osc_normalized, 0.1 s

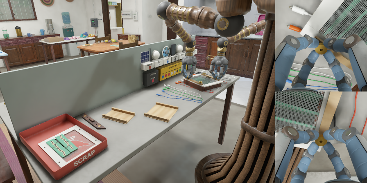R 499 -195 881, 0 0 -100, -44 -90 0, 21, tips 0 -20 178, 20 0 178, 0 21 178, -21 0 178. L 633 7 881, 0 0 -100, -4 -100 0, 21, tips 0 21 178, 21 0 178, 0 -20 178, -21 1 178. Base. Camera -589 1009 1397, 85 -36 -39, -40 -91 -3

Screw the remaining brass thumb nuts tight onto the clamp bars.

[0.000, 0.000, 0.000, 0.001, 0.000, -0.056, 0.93, 0.000, 0.000, 0.000, 0.000, 0.000, 0.000, 0.000, 0.000, 0.000, 0.000, 0.000, 0.000, 0.000, 0.000, 0.000, 0.000, 0.000, -0.049, 0.93, 0.000, 0.000, 0.000, 0.000, 0.000, 0.000, 0.000, 0.000, 0.000, 0.000, 0.000, 0.000, 0.000, 0.000, 0.000]
